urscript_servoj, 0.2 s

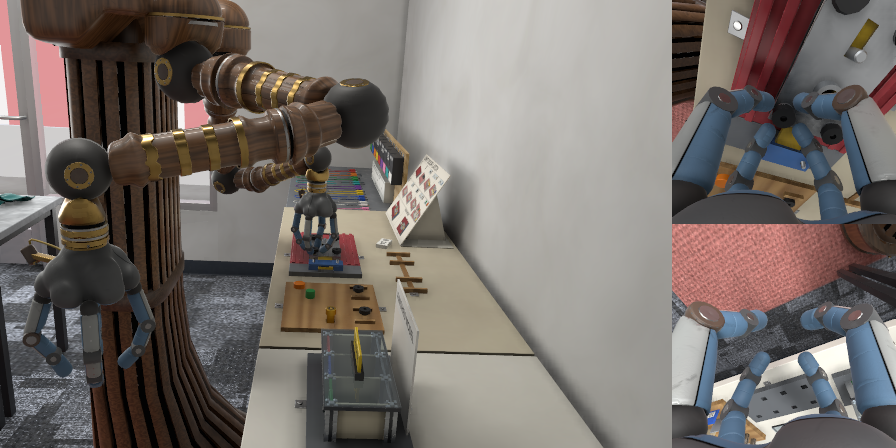R joints 37 87 103 122 100 81 0, 48 -721 198, 0 0 -100, 94 34 0, 60, tips 0 -40 179, 40 0 179, 0 40 179, -40 0 179. L joints 104 34 -127 139 -151 114 111, 368 228 57, 0 0 -100, 34 94 0, 38, tips 0 29 179, 29 0 179, 0 -29 179, -29 0 179. Torso joints 463. Base. Camera 349 -1459 644, 5 96 -29, 100 -3 5
servoj([0.6453, 1.5113, 1.7985, 2.1244, 1.7441, 1.4130, 0.0003]) # right
rq_move(177) # right
set_thumb([0.000, -0.040, 0.179]) # right
set_index([0.040, 0.000, 0.179]) # right
set_middle([0.000, 0.040, 0.179]) # right
set_ring([-0.040, 0.000, 0.179]) # right
servoj([1.8093, 0.5984, -2.2172, 2.4276, -2.6316, 1.9833, 1.9418]) # left
rq_move(205) # left
set_thumb([0.000, 0.029, 0.179]) # left
set_index([0.029, 0.000, 0.179]) # left
set_middle([0.000, -0.029, 0.179]) # left
set_ring([-0.029, 0.000, 0.179]) # left
set_torso([0.463])
set_base([0.000, 0.000, 0.0000])

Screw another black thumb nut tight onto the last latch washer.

set_thumb([0.000, -0.039, 0.179]) # right
servoj([1.8075, 0.5969, -2.2151, 2.4288, -2.6306, 1.9873, 1.9430]) # left
rq_move(206) # left
set_base([0.000, 0.000, 0.0002])
